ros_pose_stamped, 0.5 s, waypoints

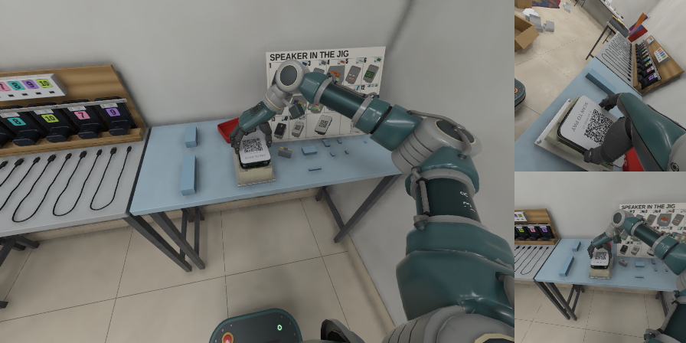R 567 -82 92, 1 1 -100, 1 100 1, 84, tips 14 -1 124, 24 98 125, 6 98 125, -10 43 56, -22 42 51. Base. Camera 130 -17 497, 63 -11 -77, -18 -98 0
pose: {position: {x: 0.5666, y: -0.0822, z: 0.0921}, orientation: {x: 0.004, y: 1.000, z: 0.003, w: 0.006}}
gripper: {position: 0.0843}
thumb: {thumb_x: 0.0139, thumb_y: -0.0013, thumb_z: 0.1243}
index: {index_x: 0.0245, index_y: 0.0977, index_z: 0.1254}
middle: {middle_x: 0.0061, middle_y: 0.0983, middle_z: 0.1253}
ring: {ring_x: -0.0099, ring_y: 0.0428, ring_z: 0.0558}
little: {little_x: -0.0218, little_y: 0.0416, little_z: 0.0510}
base: {forward: 0.0000, left: 0.0000, turn_left: 0.000}

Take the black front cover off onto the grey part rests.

pose: {position: {x: 0.5666, y: -0.0740, z: 0.1013}, orientation: {x: 0.004, y: 1.000, z: 0.003, w: 0.006}}
gripper: {position: 0.0685}
thumb: {thumb_x: 0.0160, thumb_y: 0.0241, thumb_z: 0.1243}
index: {index_x: 0.0236, index_y: 0.0857, index_z: 0.1265}
middle: {middle_x: 0.0056, middle_y: 0.0854, middle_z: 0.1253}
ring: {ring_x: -0.0103, ring_y: 0.0424, ring_z: 0.0559}
little: {little_x: -0.0214, little_y: 0.0414, little_z: 0.0511}
base: {forward: 0.0008, left: -0.0001, turn_left: 0.000}
